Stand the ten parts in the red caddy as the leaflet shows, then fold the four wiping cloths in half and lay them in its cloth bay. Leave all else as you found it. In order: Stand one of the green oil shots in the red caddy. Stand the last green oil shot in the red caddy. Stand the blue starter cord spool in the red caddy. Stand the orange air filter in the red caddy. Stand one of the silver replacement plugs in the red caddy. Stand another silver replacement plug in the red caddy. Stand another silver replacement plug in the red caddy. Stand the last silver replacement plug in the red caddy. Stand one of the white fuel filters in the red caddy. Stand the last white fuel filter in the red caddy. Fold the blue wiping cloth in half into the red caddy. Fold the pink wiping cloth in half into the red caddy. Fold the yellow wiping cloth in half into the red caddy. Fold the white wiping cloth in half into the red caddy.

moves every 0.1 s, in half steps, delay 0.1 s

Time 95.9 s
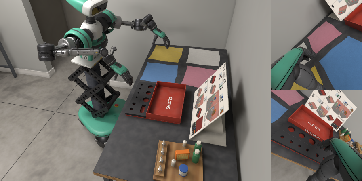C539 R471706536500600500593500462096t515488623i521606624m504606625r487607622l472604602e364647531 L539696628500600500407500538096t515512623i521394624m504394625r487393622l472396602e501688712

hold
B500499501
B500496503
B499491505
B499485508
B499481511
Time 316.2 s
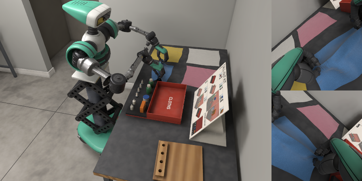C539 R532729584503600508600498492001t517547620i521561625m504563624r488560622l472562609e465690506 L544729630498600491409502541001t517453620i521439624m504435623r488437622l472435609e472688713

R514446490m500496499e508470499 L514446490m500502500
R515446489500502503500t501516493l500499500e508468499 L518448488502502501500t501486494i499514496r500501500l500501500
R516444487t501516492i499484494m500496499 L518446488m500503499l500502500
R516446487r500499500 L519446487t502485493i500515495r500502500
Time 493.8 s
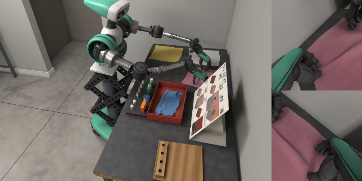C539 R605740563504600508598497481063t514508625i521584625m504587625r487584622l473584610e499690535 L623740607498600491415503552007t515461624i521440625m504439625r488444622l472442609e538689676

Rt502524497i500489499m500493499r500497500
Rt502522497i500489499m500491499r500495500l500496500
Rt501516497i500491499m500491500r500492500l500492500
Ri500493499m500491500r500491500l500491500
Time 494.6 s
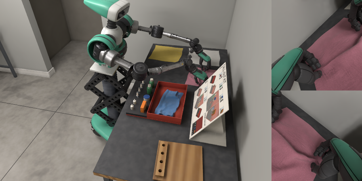C539 R606740563507599508598495480026t516531623i521568625m504575625r487568622l472570609e498691534 L623740607498600491415503552007t515462624i521440625m504439625r488444622l472442609e538689676

Rm500494500r500497500l500497500
Rt500496501m500495500
Ri500501500
Rt500497501
hold
Rt499496500r500501500l500501500 Lt500501500m500500501r500499500
R497506500501500498500t499496501r500503500l500503500 L500502500498500499500t500502500i500501500m500501500r500498500l500498500
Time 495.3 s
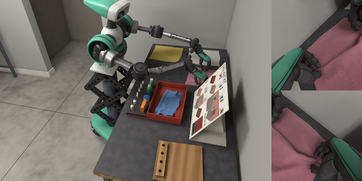C539 R606740563507599507598495481028t516528624i521569625m504574626r487565622l472567609e498691534 L623740607498600491415503552007t515462624i521440625m504440625r488444622l472442609e538689676

R497506500500502497500t499495501i500501501r500505500l500505500 Lt500504500r500496500l500496500
R497506500500502497500t500498501m500498500r500502500l500501500 L500504500500500497500t500502500i500499500r500498500l500497500
R498506499m500499500r500499500 Lt500499500r500501500l500501500
R498506499t501506499i500495499m500497499r500496500l500496500 Lt501494499i500502500m500501500r500503500l500503500
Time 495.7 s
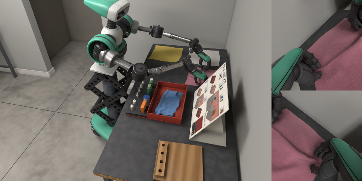C539 R606740563509599507598493480027t515528624i521570626m504571625r487568622l472570609e498691533 L623740607500600490415505552008t515463624i521439625m504440625r488442622l472440609e537690677

R498506499498500499500t500500501i500495500m500496500 Lt502487496i500506498m500503499
Rt500501501i500495500m500495500r500497500l500497500 L500504500t502481492i500510497m500505498
Rm500496500 L500504500t502485494r500501500
Rt500505499i500496499m500499500r500496500l500496500 L500504500t501488495i500507498
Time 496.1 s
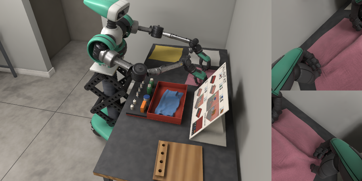C539 R605740563510599507598492480020t516530624i521565626m504566625r487564622l472567609e497691533 L623740607500600490415505552000t516456622i521442624m504442624r488444622l472442609e537690677

Rt499500500i500499500m500499500r500498500l500498500 Lt501489496i500506498m501503499
R500506500m500499500r500501500l500501500 Lt501490496l500501500
L500506500t501492497i499505499m500502500
R501504498t499500500i500498500r500499500l500498500
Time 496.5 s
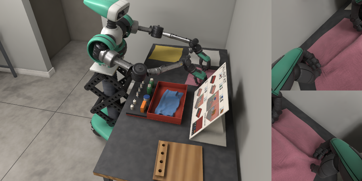C539 R605740563510599507598492480019t515530624i521564626m504564625r487564622l472566609e497691533 L623740607500600490415505552000t516456622i521442625m504442624r488445622l472443609e537690678

Rt500501500r500496500l500495500 Lt501486494i499508497m500504499
Rt500507499i500495499m500498500r500494500l500494500 Lr500501500
Rt499503500i500498500m500497500r500499500l501500500 L502506501t501488495l500501500
Rt500506499i500496499m500499500r500497500l500497500 Li500507498
